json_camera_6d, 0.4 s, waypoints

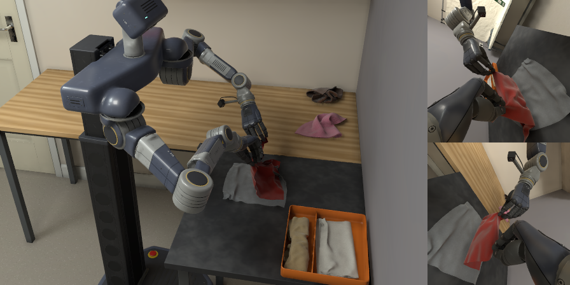R 134 67 1714, 48 74 48, 25 -64 73, 0, tips 13 40 124, 21 47 125, 4 50 126, -12 47 122, -28 49 109. L 164 -4 1840, 43 85 31, 17 -41 90, 0, tips 15 -38 126, 22 -52 126, 4 -52 126, -12 -47 122, -28 -49 109. Base. Camera 1129, -1 -84 -54
{"right": {"position": [0.134, 0.067, 1.714], "rotation": [-0.842, 0.234, 0.485, 0.245, -0.636, 0.732], "gripper": 0.000, "thumb": [0.013, 0.040, 0.124], "index": [0.021, 0.047, 0.125], "middle": [0.004, 0.050, 0.126], "ring": [-0.012, 0.047, 0.122], "little": [-0.028, 0.049, 0.109]}, "left": {"position": [0.164, -0.004, 1.840], "rotation": [-0.886, 0.336, 0.319, 0.168, -0.409, 0.897], "gripper": 0.000, "thumb": [0.015, -0.038, 0.126], "index": [0.022, -0.052, 0.126], "middle": [0.004, -0.052, 0.126], "ring": [-0.012, -0.047, 0.122], "little": [-0.028, -0.049, 0.109]}, "base": [0.000, 0.000, 0.000]}

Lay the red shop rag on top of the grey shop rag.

{"right": {"position": [0.117, 0.083, 1.728], "rotation": [-0.843, 0.235, 0.485, 0.245, -0.635, 0.733], "gripper": 0.000, "thumb": [0.016, 0.049, 0.121], "index": [0.020, 0.042, 0.123], "middle": [0.004, 0.047, 0.124], "ring": [-0.012, 0.048, 0.122], "little": [-0.028, 0.049, 0.109]}, "left": {"position": [0.146, 0.012, 1.854], "rotation": [-0.886, 0.336, 0.319, 0.169, -0.408, 0.897], "gripper": 0.000, "thumb": [0.016, -0.054, 0.121], "index": [0.020, -0.043, 0.123], "middle": [0.004, -0.048, 0.124], "ring": [-0.012, -0.047, 0.122], "little": [-0.028, -0.050, 0.109]}, "base": [-0.001, 0.000, 0.000]}
